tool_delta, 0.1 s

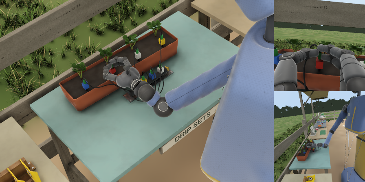R -273 1458 1525, -64 0 77, 77 -1 64, 0, tips 0 -13 158, 15 4 160, -15 15 162. Base. Camera 1622, -7 73 67, 99 10 0

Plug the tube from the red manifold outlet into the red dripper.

R487499499500499500500t500521485i500483488m500476486 B500500500
